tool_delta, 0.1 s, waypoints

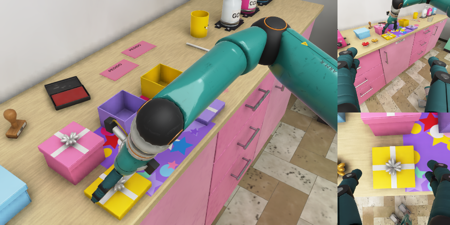R -103 515 405, -38 88 27, 58 0 81, 121, tips 0 -70 146, 12 69 147, -12 69 147. L 74 361 -112, -24 26 93, 97 7 23, 126, tips 0 75 145, 12 -74 147, -12 -74 147. Camera 584, 0 65 76, 100 0 0

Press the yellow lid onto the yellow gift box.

R501500500500500500500t500500500i500500500m500500500 L500500500
